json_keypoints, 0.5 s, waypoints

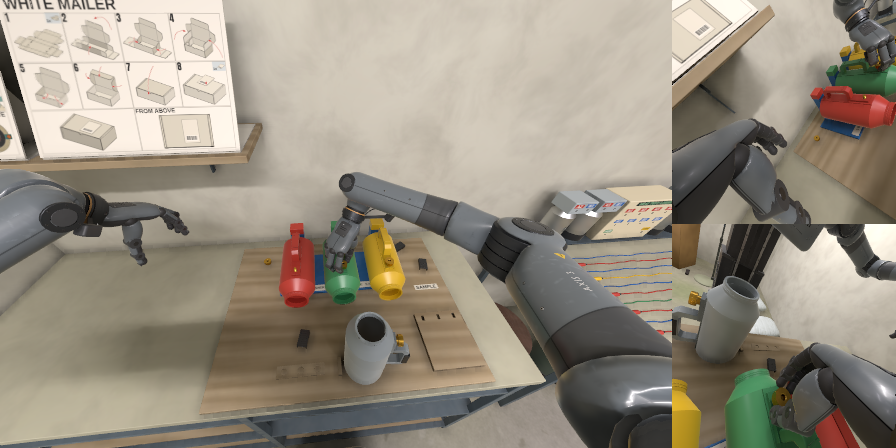R 557 -64 193, -1 1 -100, -72 70 1, 25, tips 16 26 123, 25 67 124, 6 68 125, -13 40 66. L 539 365 337, 0 1 -100, -91 42 0, 87, tips 17 5 123, 28 -98 125, 6 -99 125, -17 -99 121. Base. Head -5 41. Camera 135 -7 723, 75 -6 -66, -9 -100 0
{"right": {"points": [558.1, -64.7, 313.4, 573.6, -79.5, 193.2, 541.2, -47.8, 193.7], "thumb": [16.2, 25.6, 123.2], "index": [25.3, 67.0, 124.3], "middle": [5.6, 67.9, 124.6], "ring": [-13.1, 40.3, 66.2]}, "left": {"points": [538.8, 363.9, 456.8, 490.7, 387.3, 336.7, 587.7, 341.8, 336.8], "thumb": [17.0, 5.2, 123.3], "index": [28.3, -98.4, 125.0], "middle": [5.6, -98.5, 125.0], "ring": [-17.3, -99.0, 121.4]}, "base": [0.0, 0.0, 0.000], "head": [-0.086, 0.721]}

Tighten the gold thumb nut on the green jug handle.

{"right": {"points": [557.2, -64.0, 313.6, 561.9, -74.4, 193.7, 551.7, -55.3, 193.6], "thumb": [20.9, 61.5, 108.7], "index": [24.0, 49.3, 118.3], "middle": [5.6, 50.1, 116.9], "ring": [-13.1, 40.4, 63.7]}, "left": {"points": [538.2, 363.5, 457.2, 490.1, 386.9, 337.1, 587.2, 341.4, 337.3], "thumb": [17.3, 6.1, 123.9], "index": [28.4, -98.9, 124.9], "middle": [5.6, -98.3, 125.0], "ring": [-17.0, -99.2, 121.3]}, "head": [-0.085, 0.721]}
